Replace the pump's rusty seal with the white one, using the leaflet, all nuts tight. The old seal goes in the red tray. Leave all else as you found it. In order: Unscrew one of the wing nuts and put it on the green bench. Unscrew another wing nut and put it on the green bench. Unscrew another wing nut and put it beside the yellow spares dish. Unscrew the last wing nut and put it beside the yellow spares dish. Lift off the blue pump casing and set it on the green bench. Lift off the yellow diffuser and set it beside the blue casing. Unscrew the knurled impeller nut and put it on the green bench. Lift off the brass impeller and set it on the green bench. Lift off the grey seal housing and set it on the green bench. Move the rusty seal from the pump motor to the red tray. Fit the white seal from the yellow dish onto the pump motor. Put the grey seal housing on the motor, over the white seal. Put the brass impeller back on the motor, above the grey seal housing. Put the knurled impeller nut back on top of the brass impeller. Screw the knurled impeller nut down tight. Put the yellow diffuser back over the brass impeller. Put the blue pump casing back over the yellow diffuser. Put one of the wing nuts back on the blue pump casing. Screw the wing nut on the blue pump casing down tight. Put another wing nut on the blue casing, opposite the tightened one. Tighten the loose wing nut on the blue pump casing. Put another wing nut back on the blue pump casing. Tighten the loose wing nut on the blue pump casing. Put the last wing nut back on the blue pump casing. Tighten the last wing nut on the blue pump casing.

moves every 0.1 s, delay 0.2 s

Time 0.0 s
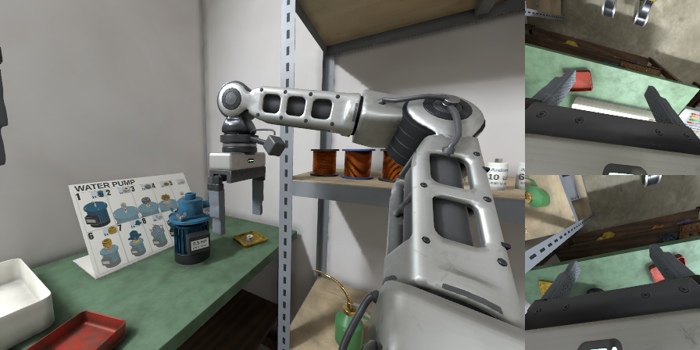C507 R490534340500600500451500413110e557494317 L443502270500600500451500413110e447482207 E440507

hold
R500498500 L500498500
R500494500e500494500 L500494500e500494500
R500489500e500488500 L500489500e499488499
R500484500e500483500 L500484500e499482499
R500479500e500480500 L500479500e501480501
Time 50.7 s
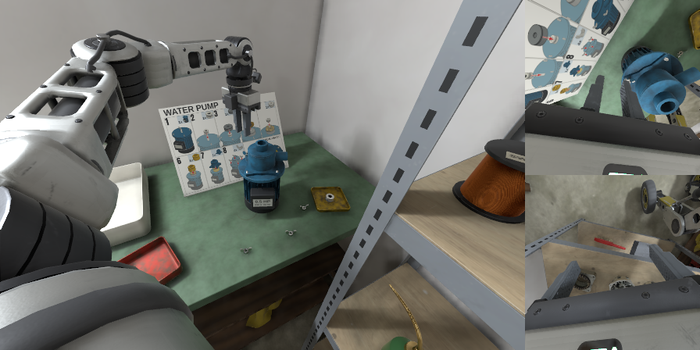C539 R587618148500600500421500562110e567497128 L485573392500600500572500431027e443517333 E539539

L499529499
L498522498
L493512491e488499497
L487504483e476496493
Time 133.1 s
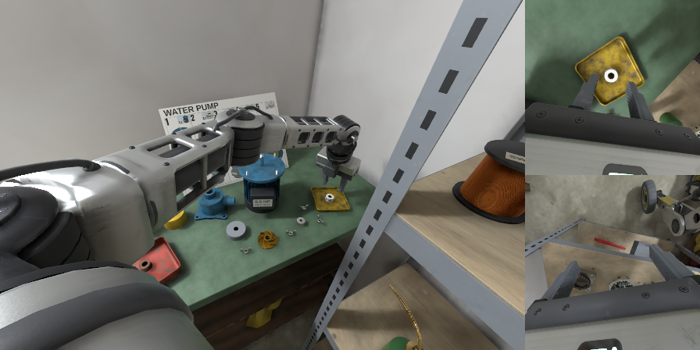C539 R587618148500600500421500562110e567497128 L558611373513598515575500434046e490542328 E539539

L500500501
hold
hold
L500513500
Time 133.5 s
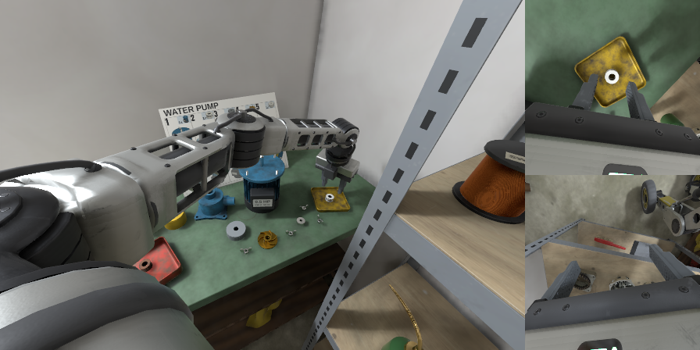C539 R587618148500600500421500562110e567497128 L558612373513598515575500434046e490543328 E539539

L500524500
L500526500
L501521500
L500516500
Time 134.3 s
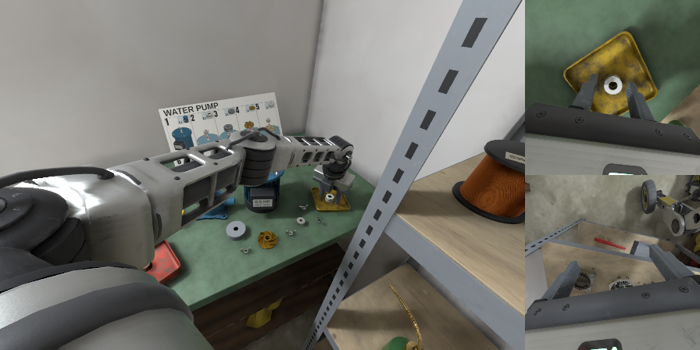C539 R587618148500600500421500562110e567497128 L558625373513598515575500434046e495549324 E539539

L500500500500500500460
L500500500500500500460
L500500500500500500466
hold
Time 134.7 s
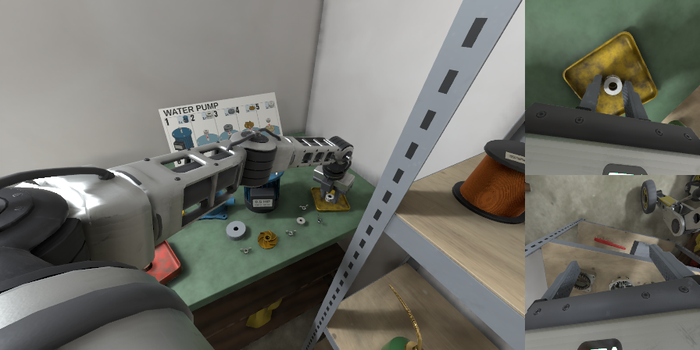C539 R587618148500600500421500562110e567497128 L558625373513598515575500434026e495550324 E539539

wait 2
L500493500
L499484500
L490467500
L479453500
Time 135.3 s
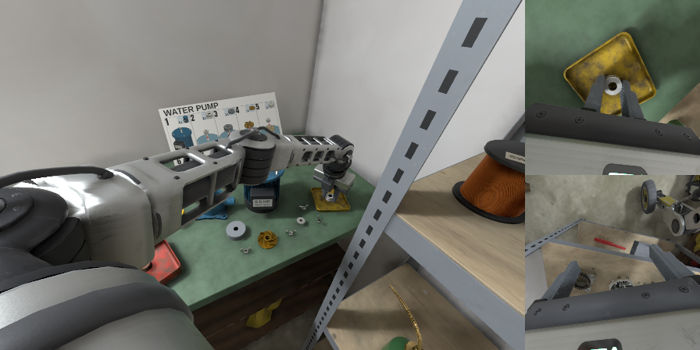C539 R587618148500600500421500562110e567497128 L558623373513598515575500434026e494549324 E539539

L466448501
L457450500e444469518
L451454500
L447457499
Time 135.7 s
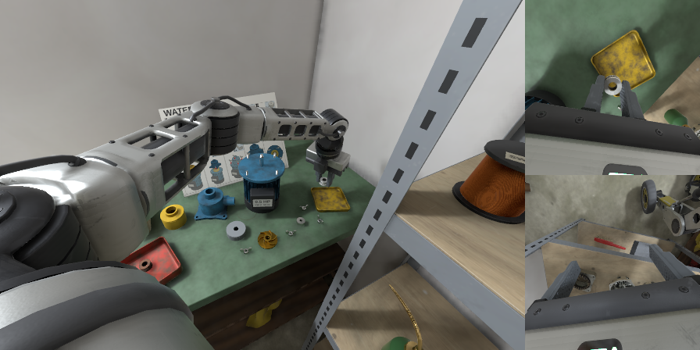C539 R587618148500600500421500562110e567497128 L547604373513598516575500434026e479539333 E539539

L445459500
L443462500
L442465500
L443469500
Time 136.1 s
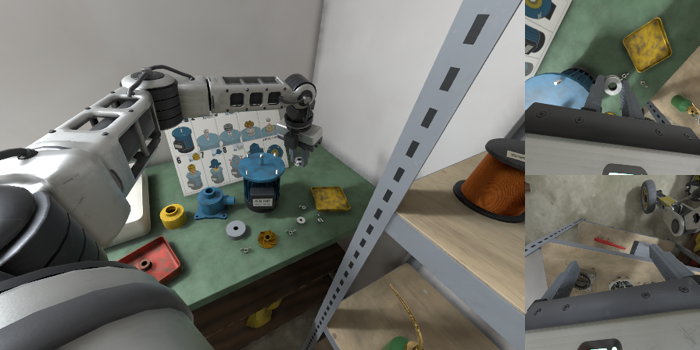C539 R587618148500600500421500562110e567496128 L524585373513598516575500434026e454528335 E539539

L452479500
L465490500
L481499500
L494504500
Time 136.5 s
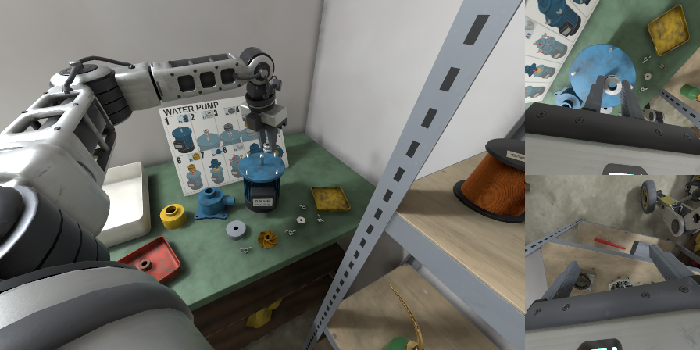C539 R587618148500600500421500562110e567496129 L503574372513598515575500434026e433525331 E539539

hold
hold
hold
L500505500
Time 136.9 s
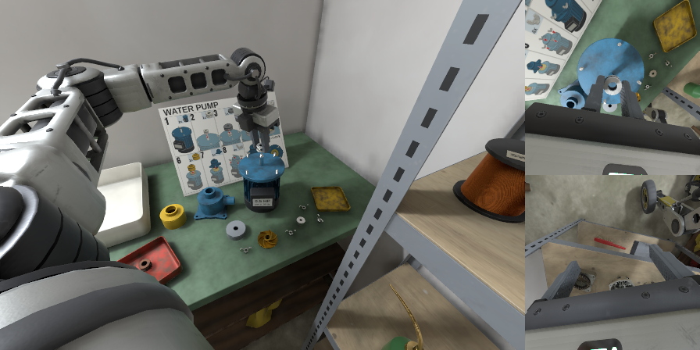C539 R587618148500600500421500562110e567496128 L500575372513598515575500434026e429525329 E539539

L500510501
L500514501
L500515500
L500510500
hold
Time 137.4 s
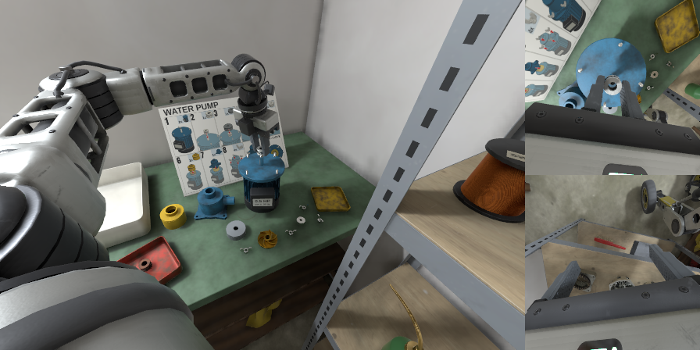C539 R587618148500600500421500562110e567496128 L500578372513598515575500434026e429526329 E539539

hold
L500510500
L500518500
L500518500
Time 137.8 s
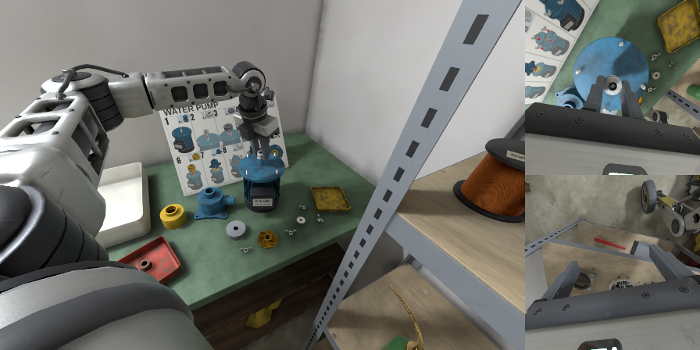C539 R587618148500600500421500562110e567496128 L500581372513598515575500434026e429527329 E539539

L500512500e501500500
L500506500
L500502500500500500520
hold
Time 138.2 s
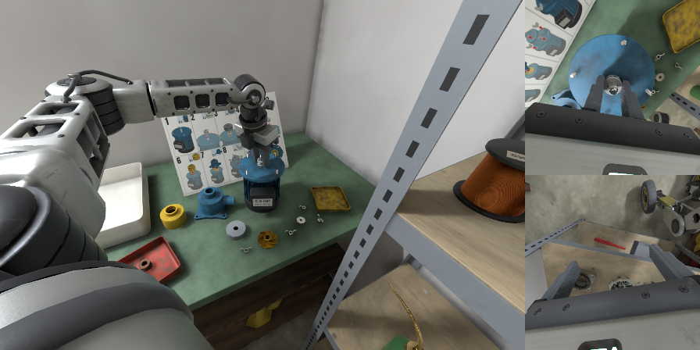C539 R587618148500600500421500562110e567496128 L500588372513598515575500434026e429529329 E539539

hold
hold
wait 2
L500490500
L500480500
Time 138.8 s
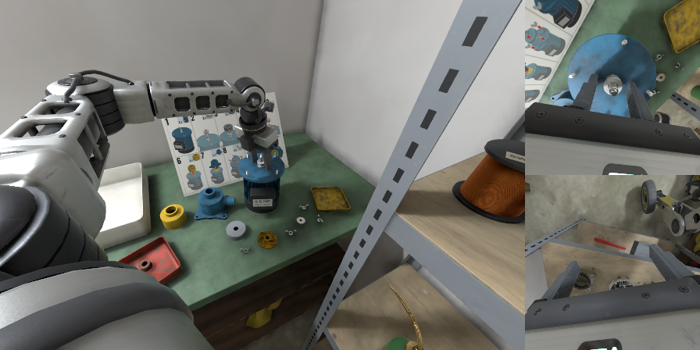C539 R587618148500600500421500562110e567497128 L500588372513598515575500434046e429529329 E539539

L500475500
L499477498500499500500
L493484488498494500500
L486494475496489500500
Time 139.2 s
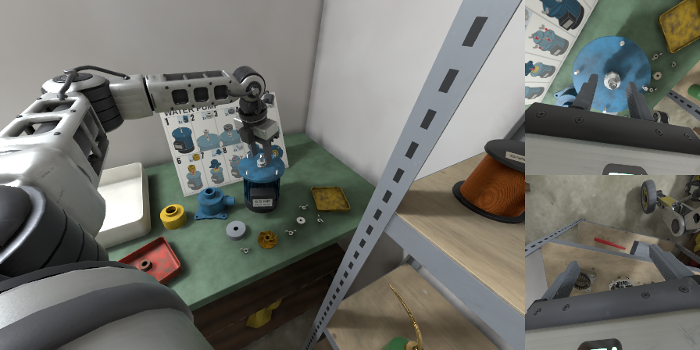C539 R587618148500600500421500562110e567497128 L500582372513598515575500434046e429527329 E539539

L479508462495483501500
L474521454493478501500
L473532453493475502500
L475541457493475502530
